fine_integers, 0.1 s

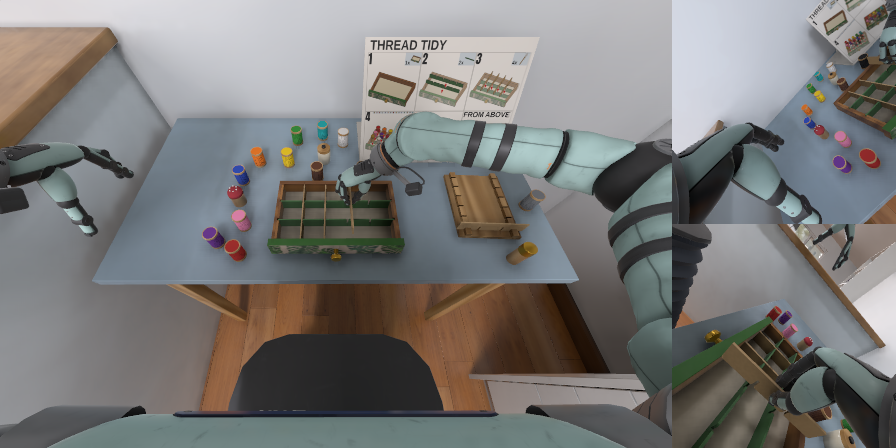R 470 -33 80, 0 7 -100, 1 100 7, 0, tips 13 33 105, 18 44 106, 3 45 105. L 339 323 258, 0 0 -100, -100 0 0, 81, tips 13 10 103, 18 -89 104, 3 -89 105. Base. Head 0 52. Camera 132 2 533, 52 0 -86, 0 -100 0
46964,-3310,7999,110,31376,1117,0,1289,3288,10468,1839,4393,10554,296,4515,10548,33893,32283,25783,22195,-22195,-5,8060,1271,1028,10333,1784,-8898,10428,343,-8946,10526,0,0,0,-12,9010

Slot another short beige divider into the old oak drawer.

46894,-2707,7598,26,31365,1114,0,1378,4071,10188,1762,3833,10347,321,4321,10423,33876,32261,25795,22188,-22194,13,8060,1269,1028,10333,1784,-8898,10428,343,-8946,10526,1,0,0,-10,9010
